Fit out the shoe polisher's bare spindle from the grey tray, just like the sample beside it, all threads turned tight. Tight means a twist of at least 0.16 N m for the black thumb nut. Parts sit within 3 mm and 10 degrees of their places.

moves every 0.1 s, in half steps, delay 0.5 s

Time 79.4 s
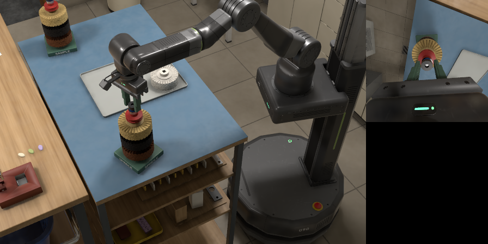C548 R456795536500600500424500565035e540732577

R504498502499394502500
R504498502499390502500
R503496503500390500500
R501496503500390500500
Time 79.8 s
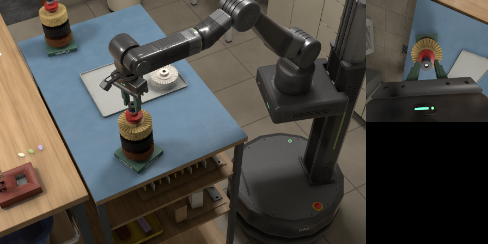C548 R456795536500600500420500560037e539732577

R501498503500390500500
R501498503500388500500
R501498503500388500500
R501498503500390500500
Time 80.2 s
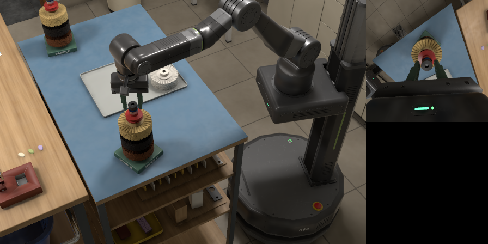C548 R456795536500600500400500497037e540732577

R503498503500390500500
R503498503500390500500
R502498501500390500500
R502498501500390500500
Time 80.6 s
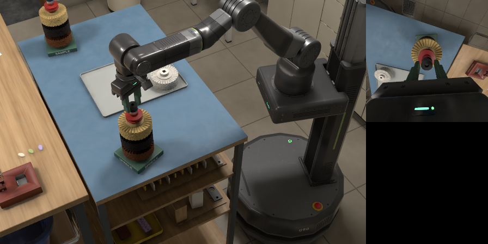C548 R456795536500600500443500418037e540732577

R501498503500388500500
R503496503500388500500
R503498503500390500500
R501498503499390502500
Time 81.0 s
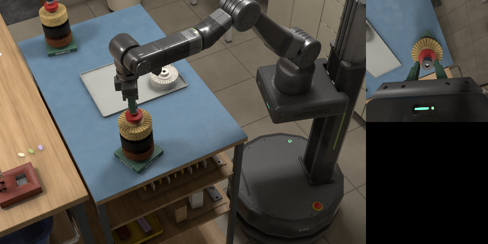C548 R456795536500600500511500401037e540732577

R501498503499390502500
R503496503500390500500
R504498502500390500500
R502498501500390500500
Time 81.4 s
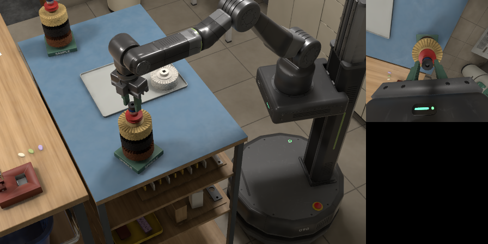C548 R456795536500600500580500441037e539733577

R501498503500388500500
R501498503500388500500
R501498503500390500500
R501498503499390502500
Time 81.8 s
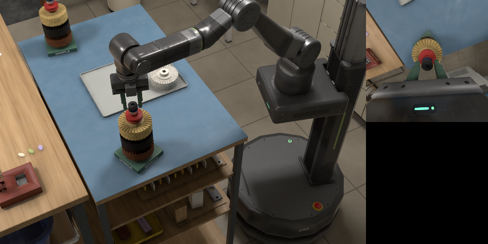C548 R456794536500600500596500528037e540732577

R503498503499390502500
R503496503500396500500
R501496503500434500500
hold
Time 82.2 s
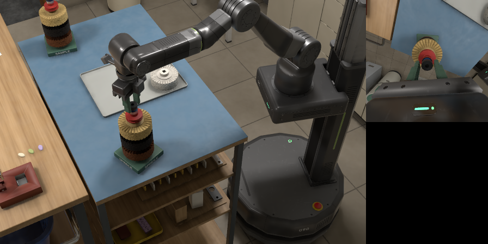C548 R456794536500600500544500590037e539733577

hold
hold
R504498502500500500463
hold
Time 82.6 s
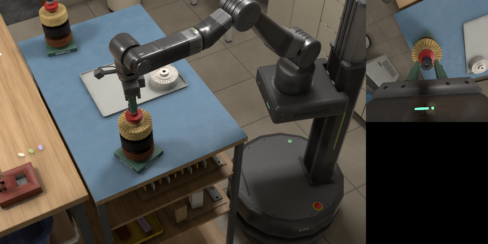C548 R456794536500600500470500595037e540732577

hold
R501498503
hold
hold
R501498503500524500500
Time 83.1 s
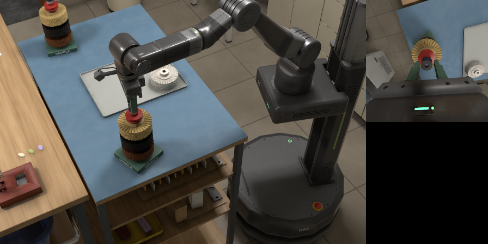C548 R456794536500600500466500594037e540732577

R501498503500568500500
R501498503500600500500
R501498503500610500500
R501498503500610500500
R501498503499610502500
